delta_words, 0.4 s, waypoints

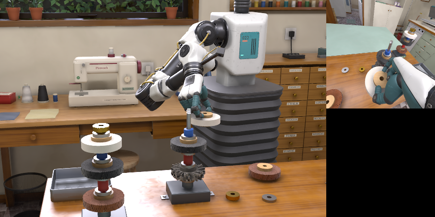R 131 352 1243, 37 91 -18, -45 0 -89, 26, tips 16 19 107, 16 75 107, 7 45 63, -10 42 56, -22 41 51. Base. Camera 551, 0 25 97, 100 0 0

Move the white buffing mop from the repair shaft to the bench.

R down 118 cw 6 close 15t501514496i502485494m500500500r500500500l501499501 B500500500
